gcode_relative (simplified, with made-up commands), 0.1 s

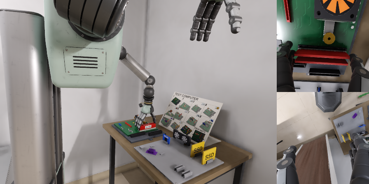R 385 -142 574, 0 0 -100, 0 100 0, 126, tips 0 -75 145, 23 74 147, 0 74 147, -23 74 147. L 397 523 52, 0 4 -100, 94 35 1, 126, tips 0 74 145, 23 -78 145, 0 -73 146, -23 -78 145. Base. Camera 91 -561 482, 21 96 -18, 98 -20 5

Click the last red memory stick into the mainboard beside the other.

T2 M100 (middle) 0.0 -1.8 -0.5
